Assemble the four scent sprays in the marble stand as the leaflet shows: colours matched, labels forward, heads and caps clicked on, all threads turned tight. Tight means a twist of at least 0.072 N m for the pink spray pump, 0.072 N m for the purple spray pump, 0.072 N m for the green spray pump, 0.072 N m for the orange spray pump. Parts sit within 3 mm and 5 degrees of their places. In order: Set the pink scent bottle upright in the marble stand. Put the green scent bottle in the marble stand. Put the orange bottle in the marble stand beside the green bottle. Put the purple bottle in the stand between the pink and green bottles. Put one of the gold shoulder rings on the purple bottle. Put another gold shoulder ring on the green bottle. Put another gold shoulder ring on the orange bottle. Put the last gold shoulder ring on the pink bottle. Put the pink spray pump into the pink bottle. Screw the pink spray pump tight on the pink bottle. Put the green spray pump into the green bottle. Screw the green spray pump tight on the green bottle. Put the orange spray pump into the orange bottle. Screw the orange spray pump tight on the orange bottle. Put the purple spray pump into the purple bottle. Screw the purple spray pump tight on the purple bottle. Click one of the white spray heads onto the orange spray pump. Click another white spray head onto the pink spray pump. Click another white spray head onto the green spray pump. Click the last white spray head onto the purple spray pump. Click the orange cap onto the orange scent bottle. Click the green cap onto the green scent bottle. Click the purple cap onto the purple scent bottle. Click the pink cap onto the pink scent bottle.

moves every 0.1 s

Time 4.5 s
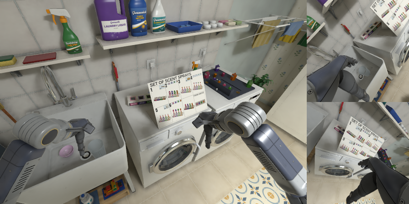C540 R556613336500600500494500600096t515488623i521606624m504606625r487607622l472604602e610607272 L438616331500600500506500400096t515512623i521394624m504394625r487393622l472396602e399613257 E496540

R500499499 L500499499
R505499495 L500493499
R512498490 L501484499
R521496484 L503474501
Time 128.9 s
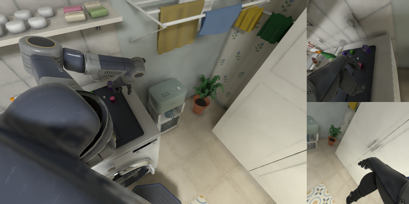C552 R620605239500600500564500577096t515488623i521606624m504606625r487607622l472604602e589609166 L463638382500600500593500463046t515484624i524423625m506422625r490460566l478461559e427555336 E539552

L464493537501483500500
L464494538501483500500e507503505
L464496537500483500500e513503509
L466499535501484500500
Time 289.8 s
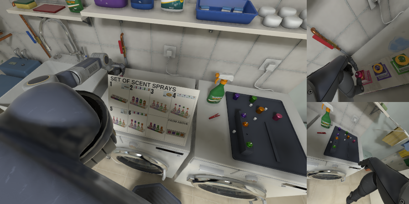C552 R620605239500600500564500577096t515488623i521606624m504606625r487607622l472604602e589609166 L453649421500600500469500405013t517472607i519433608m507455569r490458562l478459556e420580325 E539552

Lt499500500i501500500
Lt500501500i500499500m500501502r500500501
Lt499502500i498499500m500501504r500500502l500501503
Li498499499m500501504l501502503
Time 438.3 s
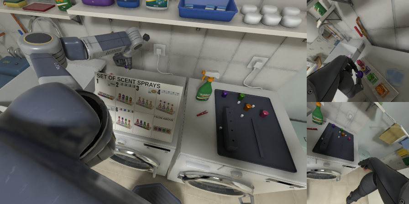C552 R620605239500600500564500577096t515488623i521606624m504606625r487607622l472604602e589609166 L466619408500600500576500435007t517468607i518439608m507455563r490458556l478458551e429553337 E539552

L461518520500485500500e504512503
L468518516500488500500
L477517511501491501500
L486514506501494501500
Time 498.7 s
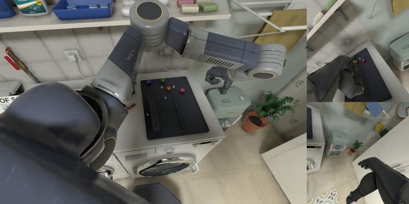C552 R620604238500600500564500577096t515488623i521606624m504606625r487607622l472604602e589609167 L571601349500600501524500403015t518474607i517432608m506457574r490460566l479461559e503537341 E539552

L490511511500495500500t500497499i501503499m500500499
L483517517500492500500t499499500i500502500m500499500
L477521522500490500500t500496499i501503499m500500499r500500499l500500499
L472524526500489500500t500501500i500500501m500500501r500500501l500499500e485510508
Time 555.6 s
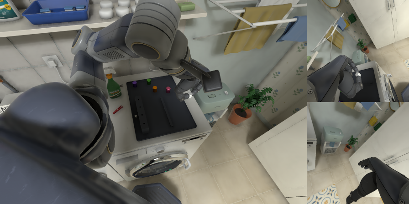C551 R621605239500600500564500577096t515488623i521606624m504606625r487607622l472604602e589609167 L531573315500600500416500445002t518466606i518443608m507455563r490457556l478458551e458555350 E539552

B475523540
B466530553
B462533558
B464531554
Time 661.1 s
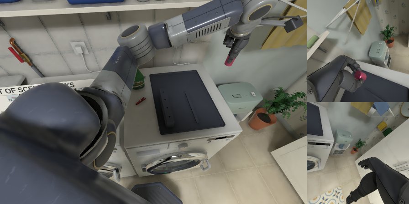C552 R620604238500600500564500577096t515488623i521606624m504606625r487607622l472604602e589609167 L582574364500600500445500417020t515470624i524435625m505435625r490457556l478458551e493552347 E539552

L507472476e516481493
L505479482
L503485487500500500500
L501491493
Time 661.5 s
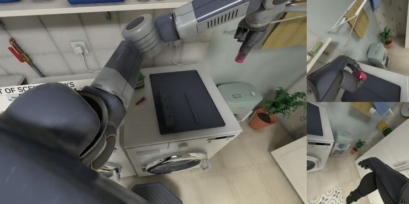C552 R620604238500600500564500577096t515488623i521606624m504606625r487607622l472604602e589609167 L585565356500600500444500417020t515470624i524435625m505435625r490457556l478458551e498546345 E539552

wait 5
L498500500
hold
hold
hold
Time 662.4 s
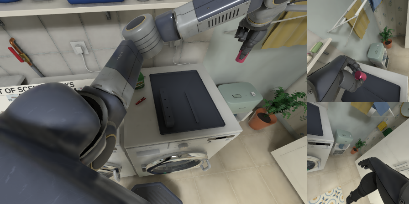C552 R620604238500600500564500577096t515488623i521606624m504606625r487607622l472604602e589609167 L585565357500600500444500417020t515470624i524435625m505435625r490457556l478458551e498546345 E539552

B497503504
B489512517
B478523533
B469531545
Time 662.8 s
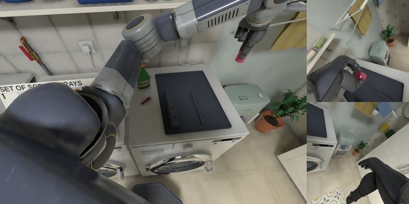C552 R619605239499600500564501577096t515488623i521606624m504606625r487607622l472604602e586609167 L584566356499600500444499417020t515470624i524435625m505435625r490457556l478458551e494546345 E539552

B466534550
B468532547
B476525536
B487514519
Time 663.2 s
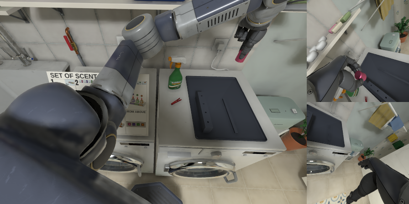C552 R621603238501600500564500577096t515488623i521606624m504606625r487607622l472604602e592609166 L585565356501600499444500417020t515470624i524435625m505435625r490457556l478458551e501546344 E539552

B494507511
B492514518
B483527533
B476538545
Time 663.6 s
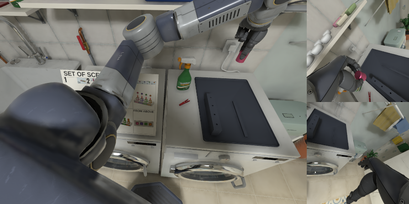C551 R619606239498600500564501577096t515488623i521606624m504606625r487607622l472604602e584609168 L584566357498600500444499417020t515470624i524435625m505435625r490457556l478458551e493546346 E539552

B473541549
B475538545
B482528533
B492513516
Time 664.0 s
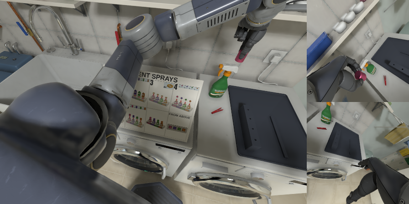C552 R621602238501600500564500577096t515488623i521606624m504606625r487607622l472604602e593609165 L586565356501600499444500417020t515470624i524435625m505435625r490457556l478458551e502546343 E539552

hold
hold
hold
hold
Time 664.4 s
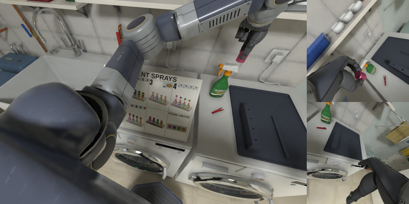C552 R620605239499600500564501577096t515488623i521606624m504606625r487607622l472604602e587609167 L585566357499600500444499417020t515470624i524435625m505435625r490457556l478458551e496546345 E539552

hold
hold
hold
Lt505467485
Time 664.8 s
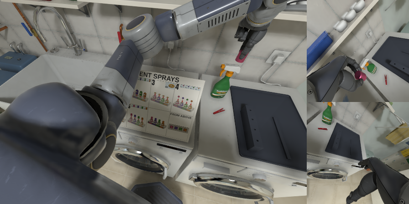C552 R620604238500600500564500577096t515488623i521606624m504606625r487607622l472604602e590609167 L585565357500600500444500417020t515470624i524435625m505435625r490457556l478458551e499546345 E539552

hold
hold
L491502502
L483506506
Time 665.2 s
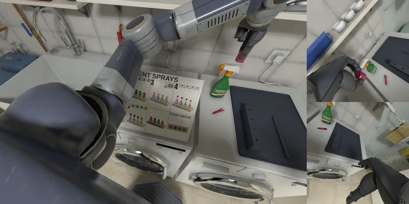C552 R620604238500600500564500577096t515488623i521606624m504606625r487607622l472604602e589609167 L584566357500600500444500417020t515470624i524435625m505435625r490457556l478458551e497546345 E539552

L476512511
L470515513
L463519516e462517510
L458521518e457518508
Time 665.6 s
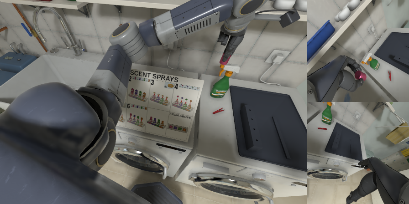C552 R620604238500600500564500577096t515488623i521606624m504606625r487607622l472604602e589609167 L572573363500600500444500417020t515470624i524435625m505435625r490457556l478458551e484553349 E539552

L456522519e456520505
L456521519e456520501
L456520520500501500500t504468486i497519493
L456521520
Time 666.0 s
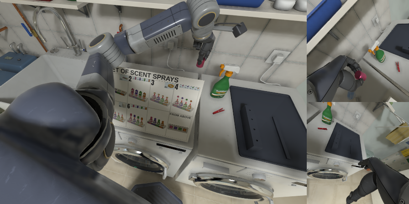C552 R620604238500600500564500577096t515488623i521606624m504606625r487607622l472604602e589609167 L553583372500600500444500417020t515470624i524435625m505435625r490457556l478458551e465562350 E539552

L456520519
L455519519e461517489
L455519520e461517486
L455518520500501500500e465518484
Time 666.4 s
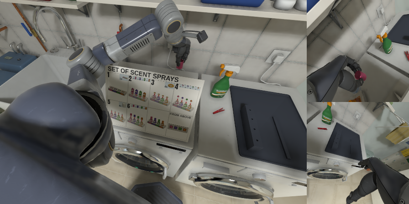C552 R620604238500600500564500577096t515488623i521606624m504606625r487607622l472604602e590609167 L534591381500600500444500417020t515470624i524435625m505435625r490457556l478458551e447570346 E539552

L455517520e467517482
L455517520e470516481
L455516521e474514481
L455515521500501501500e477512482
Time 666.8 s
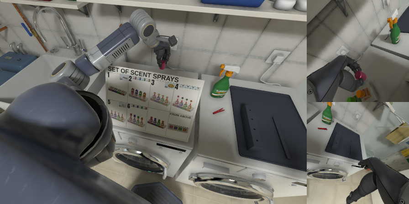C552 R620604239500600500564500577096t515488623i521606624m504606625r487607622l472604602e590609167 L514599390500600500443500418020t515470624i524435625m505435625r490457556l478458551e434578337 E539552

L454512521e480510483
L454511521500501500500e483509484
L454509522e485506485
L453507522500501500500e488504488
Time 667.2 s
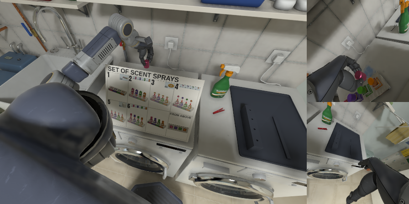C552 R620604239500600500564500577096t515488623i521606624m504606625r487607622l472604602e590609167 L495604400500600499442500419020t515470624i524435625m505435625r490457556l478458551e426581330 E539552

L453505522e491502491
L454505522501501500500e493500494
L454505522501502500500e495498496
L454507522e498497499
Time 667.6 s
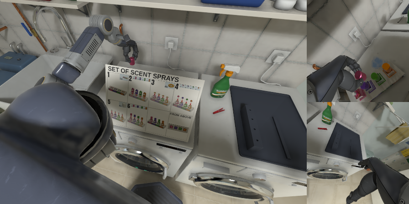C552 R620604239500600500564500577096t515488623i521606624m504606625r487607622l472604602e590608167 L474607411500600500440500420020t515470624i524435625m505435625r490457556l478458551e422581327 E539552

L457510520500501500500e501498502
L462513518e502498503
L471515514501501501500
L480515509501501501500
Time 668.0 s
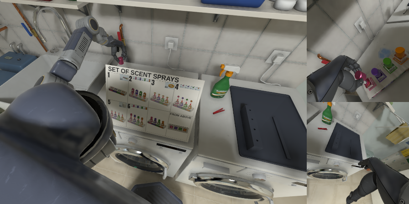C552 R620604239500600500564500577096t515488623i521606624m504606625r487607622l472604602e590609167 L458613419500600500439500421020t515470624i524435625m505435625r490457556l478458551e423581328 E539552

L489512504
L495508501
L498504499
hold
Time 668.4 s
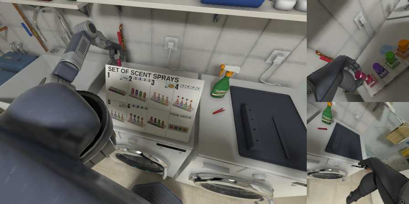C552 R620604239500600500564500577096t515488623i521606624m504606625r487607622l472604602e590609167 L455617421500600500438500421020t515470624i524435625m505435625r490457556l478458551e424582328 E539552

L500499499
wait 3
L500498498
L501497498
hold
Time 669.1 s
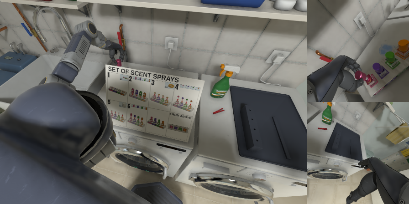C552 R620604239500600500564500577096t515488623i521606624m504606625r487607622l472604602e590609167 L455617421500600500438500421020t515470624i524435625m505435625r490457556l478458551e424582328 E539552

hold
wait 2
Lt503468487
hold
hold
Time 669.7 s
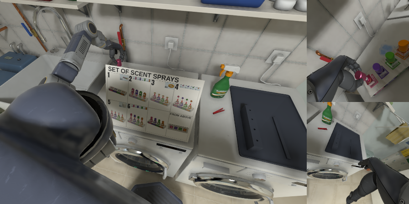C552 R620604239500600500564500577096t515488623i521606624m504606625r487607622l472604602e590609167 L455617421500600500438500421020t515470624i523435625m505435625r490457556l478458551e424582328 E539552

hold
L499502498
L499505497
L499507497
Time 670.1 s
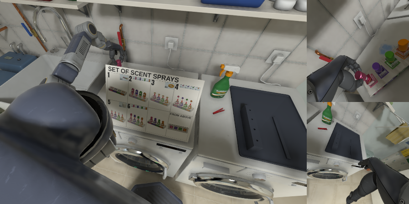C552 R620604239500600500564500577096t515488623i521606624m504606625r487607622l472604602e590609167 L455618420500600500438500421020t514470624i523436625m505435625r490457556l478458551e424583328 E539552

L499507498
L500508499
L500508499
L500508498
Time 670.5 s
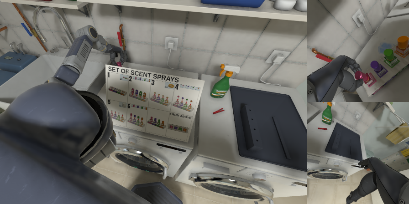C552 R620604239500600500564500577096t515488623i521606624m504606625r487607622l472604602e590609167 L455622420500600500438500421020t514470624i523436625m505435625r490457556l478458551e424585327 E539552

L500507498
L500507499
L500507499
L500506499
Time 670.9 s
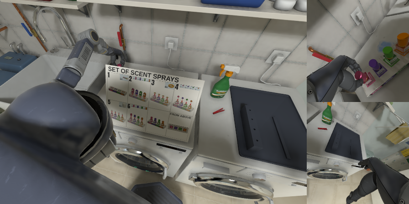C552 R620604239500600500564500577096t515488623i521606624m504606625r487607622l472604602e590609167 L455626420500600500438500421020t514470624i523436625m505435625r490457556l478458551e425587327 E539552

L500505499
L500506498
L499507498
L499509499t505467486
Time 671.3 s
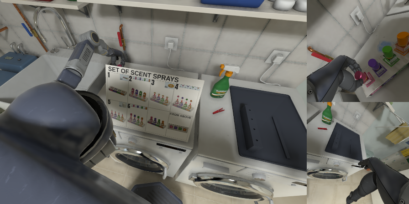C552 R620604239500600500564500577096t515488623i521606624m504606625r487607622l472604602e590609167 L455627421500600501438500421020t514471624i523436625m505436624r490457556l478458551e425588327 E539552

L499511499
L499512499
L499513499
hold
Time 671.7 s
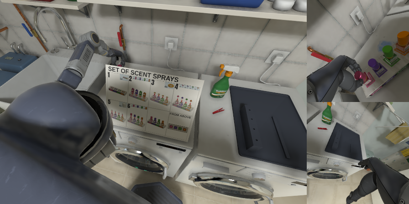C551 R620604239500600500564500577096t515488623i521606624m504606625r487607622l472604602e590609168 L455627421500600501438501421020t515471624i523437624m505436624r490457556l478458551e425588327 E539552

Lt505465485i498515495m500515494
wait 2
L499506498t502482494i499508498m500508497
L499501498t500501500i499500500m500501500e497496500
L499500499t500502500i500499500m500499500
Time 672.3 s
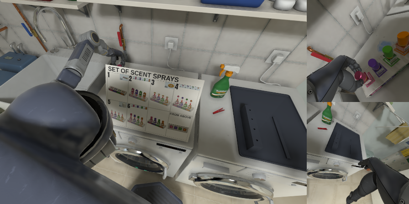C552 R620604239500600500564500577096t515488623i521606624m504606625r487607622l472604602e590609167 L455627421500600500438500421023t515473624i524435625m505435624r490457556l478458551e425587326 E539552

L499500498t500502500i500497500m500498500
L499494498t500502500i500497500m500496500
L500487498t500508500i500492500m500492500r500501502l500501501
L501478498t500509500i500491501m501490501r500503503l501503503
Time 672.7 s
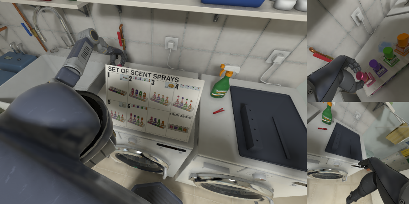C552 R620604239500600500564500577096t515488623i521606624m504606625r487607622l472604602e590609167 L455623420500600500438500421034t515478624i524429625m505429624r490458557l478459551e424586327 E539552

L501472497t500506500m501494501r500502506l500501504
L502463496i500498500r500501504l500501503
L504457493l500499504
L507455489r500500502l501501504e493479502
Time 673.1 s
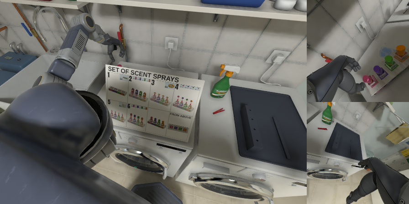C552 R620604239500600500564500577096t515488623i521606624m504606625r487607622l472604602e590609167 L456607418500600500438500421042t515482624i524425625m506425625r490460562l478460556e423580328 E539552

L511456485l501501504e492480500
L514459480i500499500r500500502e493483499
L517463477r500500502e493486497
L522472474r500500502
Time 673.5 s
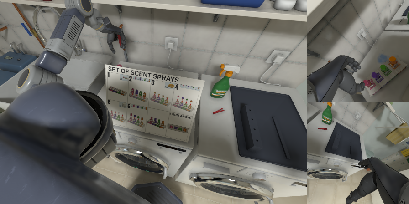C552 R620604239500600500564500577096t515488623i521606624m504606625r487607622l472604602e590609167 L463590410500600500438500421042t515482624i524425625m506425625r490460564l479461559e419573327 E539552

L526484471r500500502
L524498474
L518509481
L511513489
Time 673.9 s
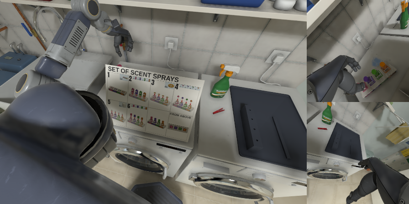C552 R620604239500600500564500577096t515488623i521606624m504606625r487607622l472604602e590609167 L472590400499600500438500421043t515482624i524425625m506425625r490460566l479461559e417575324 E539552

L505512495e499505497
L501507498
L500502498500501499500
hold
